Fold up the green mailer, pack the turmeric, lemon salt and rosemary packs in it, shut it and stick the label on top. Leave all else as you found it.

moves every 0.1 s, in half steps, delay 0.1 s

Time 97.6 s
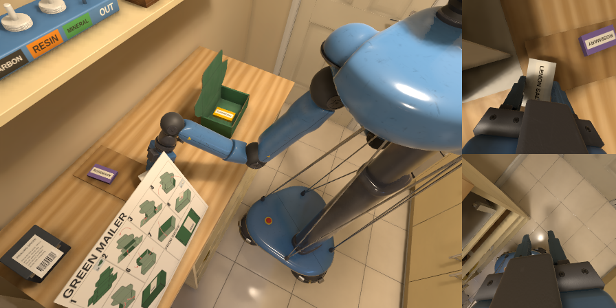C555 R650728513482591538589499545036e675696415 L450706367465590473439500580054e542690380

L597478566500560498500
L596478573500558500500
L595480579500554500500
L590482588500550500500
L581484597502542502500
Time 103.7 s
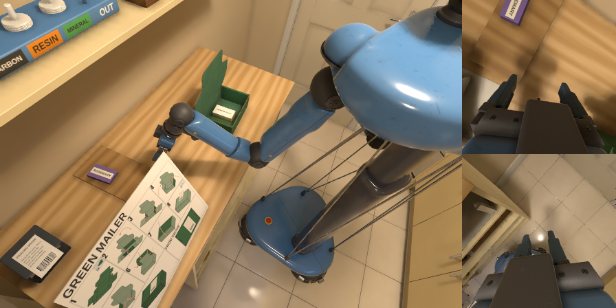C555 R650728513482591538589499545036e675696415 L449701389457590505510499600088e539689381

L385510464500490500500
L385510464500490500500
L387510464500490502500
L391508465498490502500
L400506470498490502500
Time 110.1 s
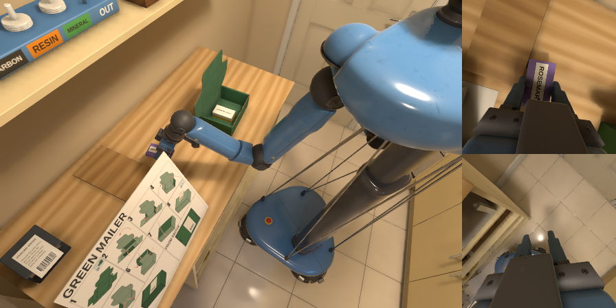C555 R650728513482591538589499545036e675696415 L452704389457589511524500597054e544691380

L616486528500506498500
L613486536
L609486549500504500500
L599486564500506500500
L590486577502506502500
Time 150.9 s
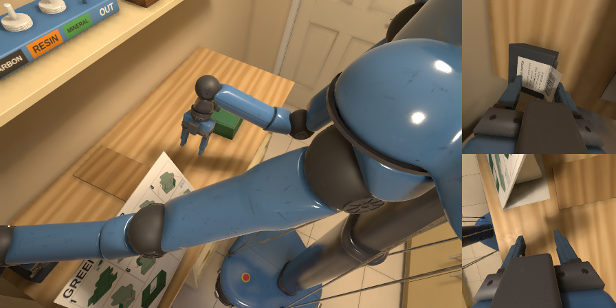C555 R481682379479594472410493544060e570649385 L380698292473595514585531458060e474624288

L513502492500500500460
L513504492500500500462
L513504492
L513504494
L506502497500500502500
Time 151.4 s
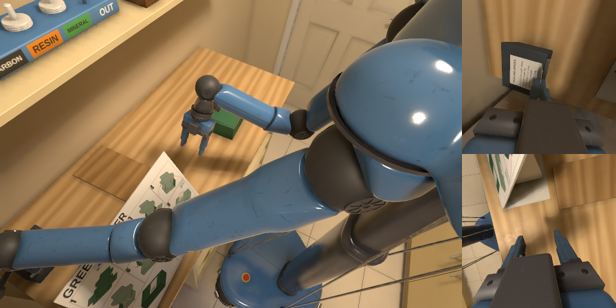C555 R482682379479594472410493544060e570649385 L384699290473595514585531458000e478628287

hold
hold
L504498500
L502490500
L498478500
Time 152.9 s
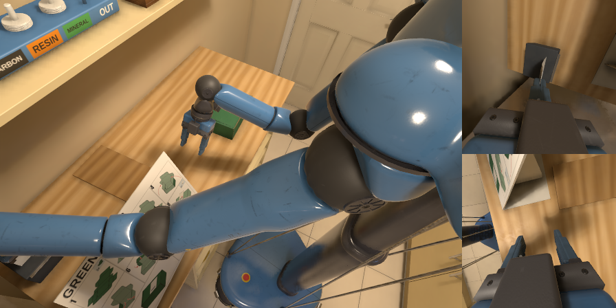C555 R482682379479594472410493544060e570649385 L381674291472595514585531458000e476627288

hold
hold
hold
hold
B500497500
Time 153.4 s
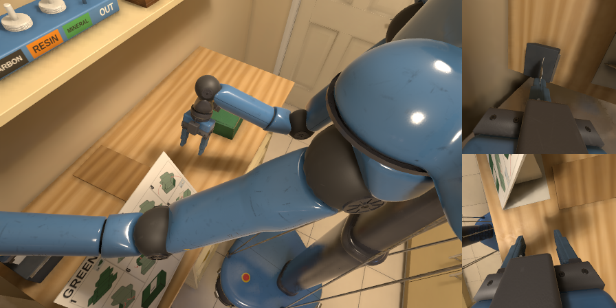C555 R481682379479594472410493544060e570649385 L380674291472595514585531458000e476626288

B500490499
B500479499
B500468498
B499458497
B499450497
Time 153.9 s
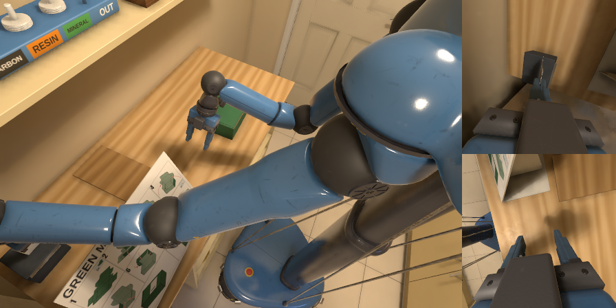C555 R487682387479594473410493544060e575649392 L386675300473595515585531458000e481626295

B499444497
B500440496
B499438496
B499437496
B499438496
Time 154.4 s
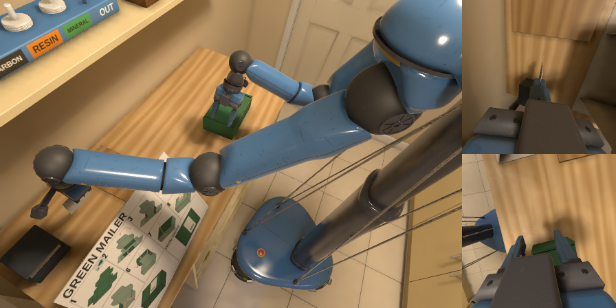C555 R508682416479594473411493545060e594649417 L405674330473595514584531456000e499626322

B500441496
B500446497
B499452497
B499460497
B500470498
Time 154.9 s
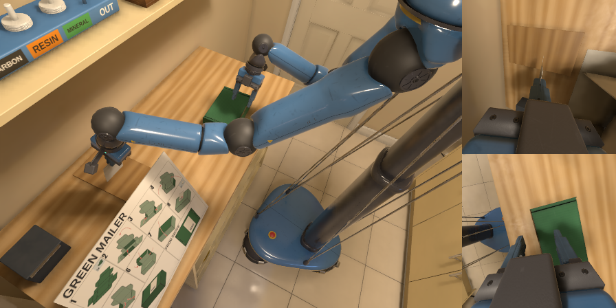C555 R527682442478594473412493547060e614649443 L424674358473595514584531455000e517626349

B500480499
B500491500
hold
hold
hold
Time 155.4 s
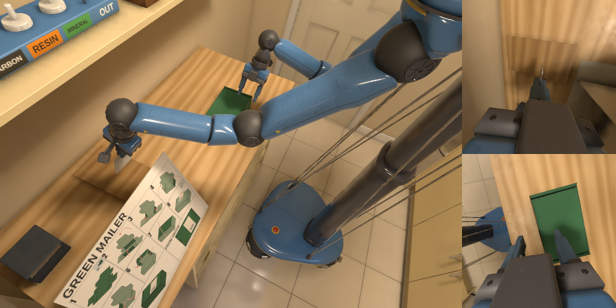C555 R532682448478594473412493547060e620649451 L428674364473595515584531455000e523626357

hold
hold
R501500508500500500460 L513496518500500502500 B500500500
R498502510502500500460 L523500533503500504500
R494504515502500500460 L534508553503500508500
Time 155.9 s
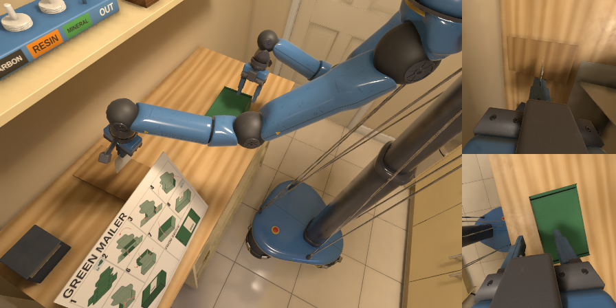C555 R531682448478594473412493547060e620649450 L429674366472595515583532455000e524627357

R491506518504498499460 L543508568505498509500
R489506524504498499460 L553508583506498511500
R490508530504498499500 L558506590506500513500
R489510534506498499500 L563506592506500513500
R487510536506500499500 L564506589506500513500
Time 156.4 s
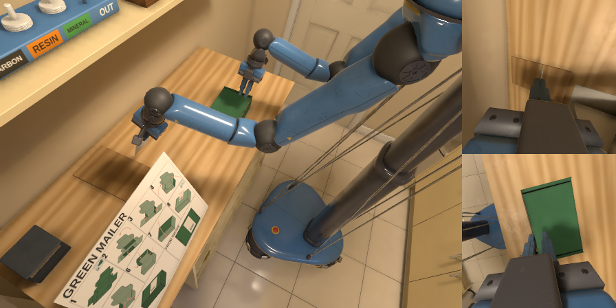C555 R528684454480595476411492545007e617648452 L442676387462590519580543458000e540641364

R485508535506500499500 L566508585508500515500
R485510533506498497500 L569508581509498517500
R487510532506498497500 L572506576511498519500
R487508534506498499500 L578506571511500521500
R487510534506498499500 L583504568512500523500
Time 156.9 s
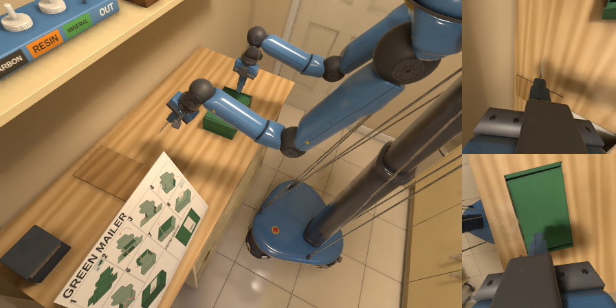C555 R524687464482597481410492543000e612645455 L461678410447581526572558463000e562651368

R487508534506498499500 L585504564512498523500
R487508532506498499500 L586504558512498524500
R486508530506500499500 L585504556512498526500
R490508526506500499500 L583506554514498524500
R491506522 L581508552514500524500
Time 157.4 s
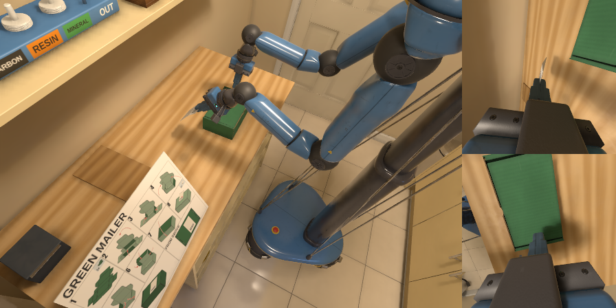C555 R521690473483598486410490542000e607641459 L485679427430564532557577471000e587657361

R494504515502498500500 L577508551512500526500
R496502511502500500500 L573510552512498526500
R497500507502500500500 L569514552514498524500
L566516551514498524500
L562518549512498526500
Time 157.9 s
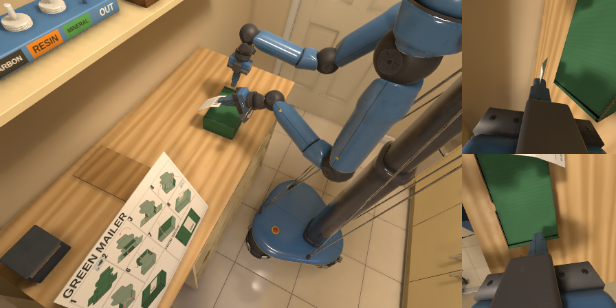C555 R519691476484598488409490541000e605640460 L506682441416541537537591482000e595656351

L558518548512498526500
L558518548514498526500
L556518546514498526500
L544512538511500521500
L533508527508500515500
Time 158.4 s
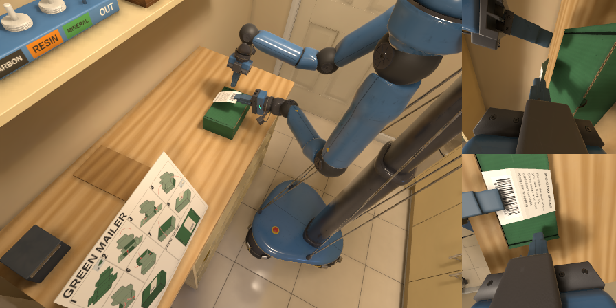C555 R519691476484598488409490541000e605640460 L522688454409514539513599494000e591657356

L516504514
hold
L500500498500500500500
hold
hold
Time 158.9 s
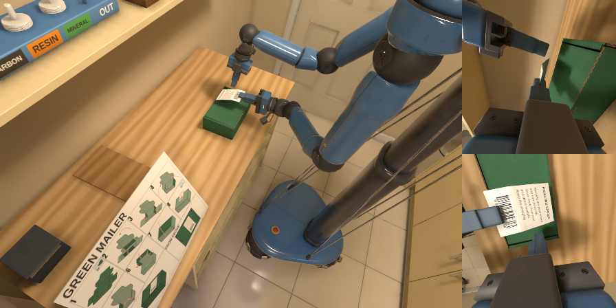C555 R519691476484598488409490541000e605640460 L525688457408509539508600496000e591657360

L500508500
R498500498 L500518500500500502500
R488502488 L500522498
R475504471 L500524498502502502500
R463506455 L498524498
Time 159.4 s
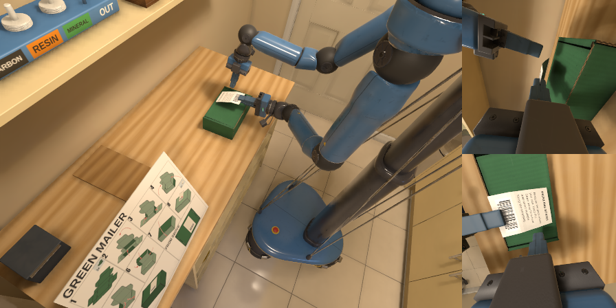C555 R517691474484598488409490541000e604639460 L525692457408507539507600497000e590657361

R455510446 L498524498500500502500
R455516446 L500522498500500502500
R463526455 L502518498
R480538473500502502500 L500510498
R495544491 L500504500
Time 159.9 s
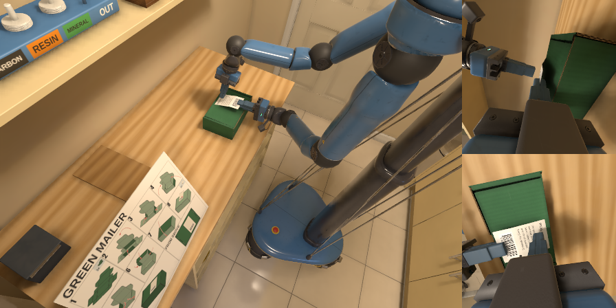C555 R506697461484598488409490541000e595633455 L525698456408506540505600497000e590657364

R500538500
R500526502500500500500
R500516502
hold
L502498500500500502500
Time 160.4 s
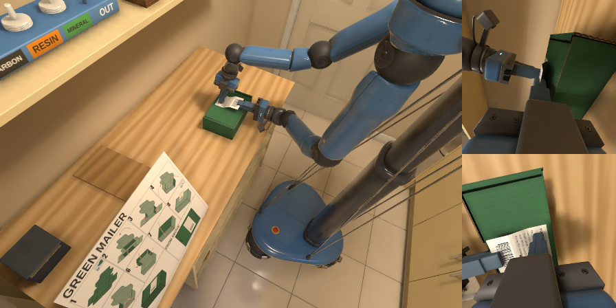C555 R506703461483598488410490541000e593631455 L525699456408506540506600498000e590656364

L502498500
hold
L502498500500500500516
hold
hold
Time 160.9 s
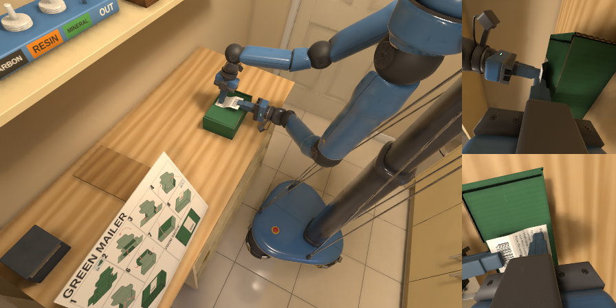C555 R506703461484598488410490541000e593631455 L524698457408506540506600498000e590657364

hold
hold
hold
L500502500
L510500497
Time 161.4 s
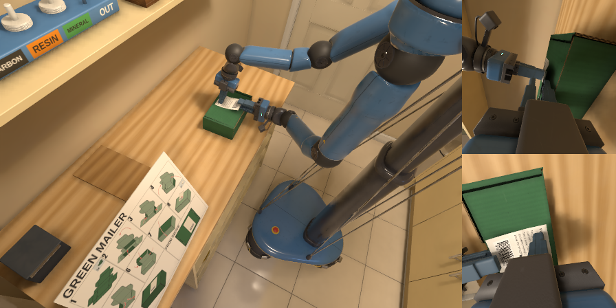C555 R506703461483598488410489541000e593631455 L525698456408505540505600498016e590657364

R502510502 L521498491
R506498499 L528496482500500498500
R514484496 L524494472497500494500
R532478487 L511488456492500485500
R549482478 L499480438488500476500
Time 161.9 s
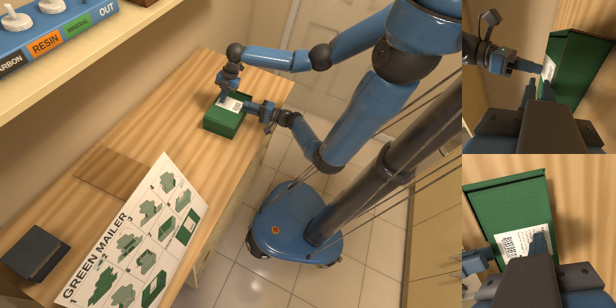C555 R508701460483598488410490541000e595633454 L531697451409510540509600496016e591657358

R542504481 L493476428488500472500
R519524491 L492478432490500471500
R504528497 L492482449490500477500
R498518500 L493488465494500485500
R500498500 L495496483497500492500
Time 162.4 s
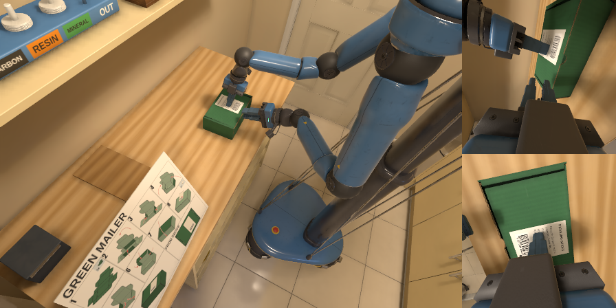C555 R515703457483598488410489541000e603640452 L529691434414535538532594486016e595654337

R508486499
R528478488
R549480478 L500498500
R542502481
R521524491
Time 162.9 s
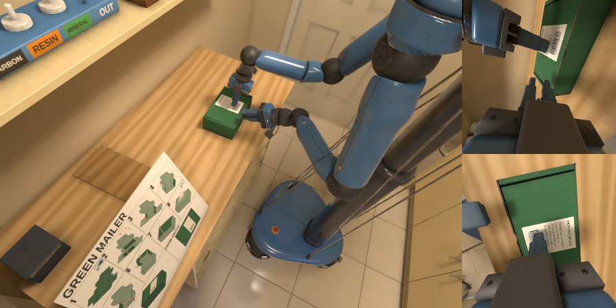C555 R522700454483598488410490541000e610644451 L529691433415538537535593485016e596653335

R506528497
R500520500
R498496502
R500478500
R500462500
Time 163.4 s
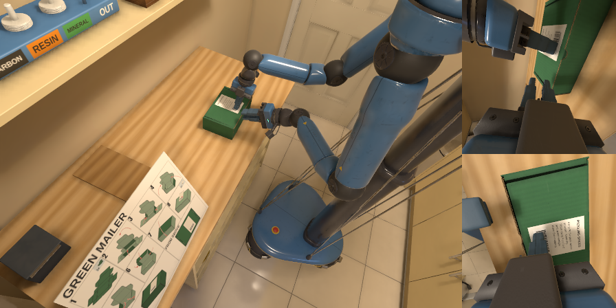C555 R524703453484598488409490541000e612646450 L529691433415537537534593485016e596653335

R502460500
R502474500
hold
hold
hold
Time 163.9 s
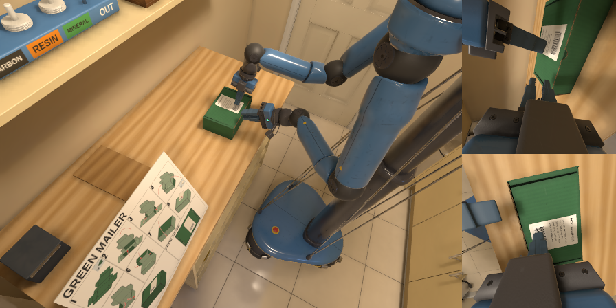C555 R524696453483598488410490541000e612646450 L529691433415537537534593485016e596653335

hold
hold
L500500500
hold
L498500500
hold
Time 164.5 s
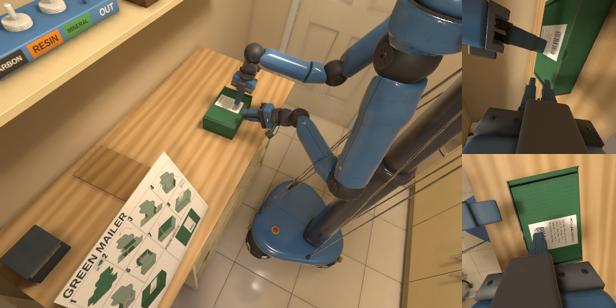C555 R524696453483598488410490541000e612646450 L529691433415538537534593485016e596653335

L500500500
hold
R500490500500500500540 L499498496498500498540
R502474500500500500540 L498496490497500494540
R512460512500500500540 L496492484497498490540
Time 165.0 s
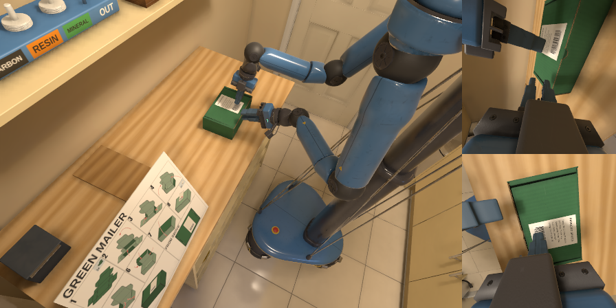C555 R524695453484598488409490541000e612646450 L528691433415538537535592484016e596653335

R531456534500500500540 L495490479494498485540
R547460556500500500540 L494486473491500481540
R559468568500500500540 L493482467488500477540
R564474575500500500540 L490480463488500474536
R564476575500498500540 L490480463488500474500
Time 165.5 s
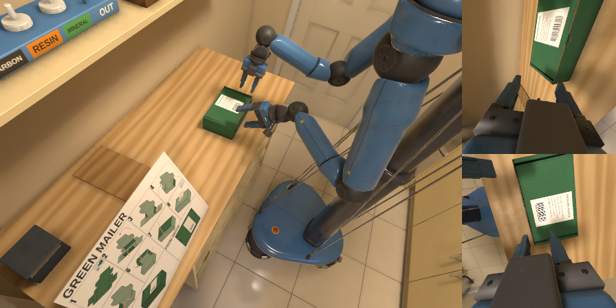C555 R533685464483598488410489541041e618648453 L527688426422554533549584478072e601652332

R562476574502498502539 L493482465490498475500
R559478570505500505500 L493484471491498479500
R550482559505500509500 L494486477491500483500
R537486541505500507500 L497490482494500489500
R522490525505500503500 L498494488497500492500
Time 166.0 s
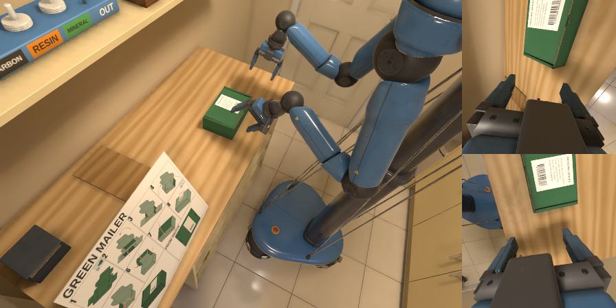C555 R550678485478597491410483540094e629652457 L525683417437573527567568471094e606652335

R507496509502500502500
R500500502
hold
hold
hold
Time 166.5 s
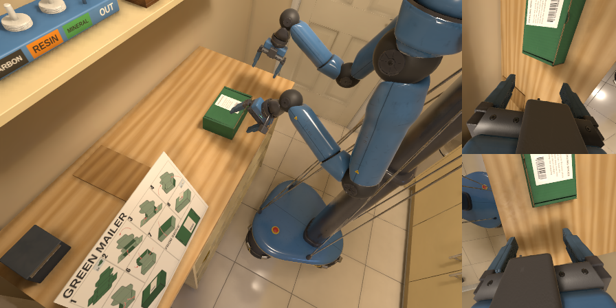C555 R552677487476597492410481540094e631652458 L524683416439575526568567470094e606653337

hold
hold
hold
hold
hold
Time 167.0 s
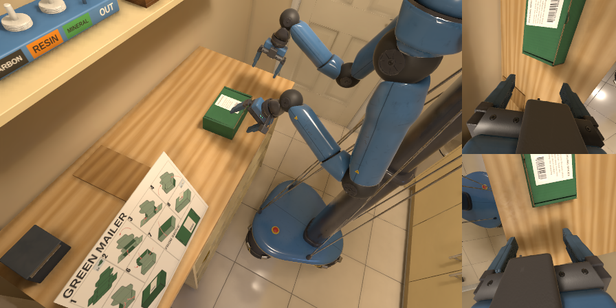C555 R552677487476597492410481540094e631652458 L524683416439575526568567470094e606653337

hold
hold
hold
hold
hold
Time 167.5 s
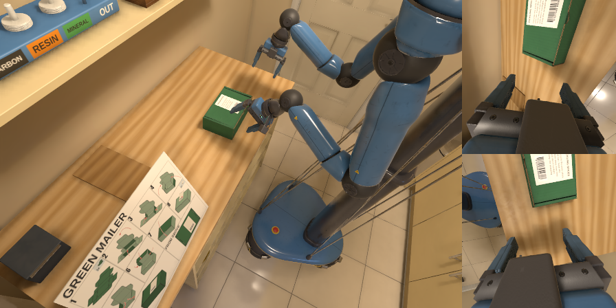C555 R552677487476597492410481540094e631652458 L524683416439575526568567470094e606653337

done
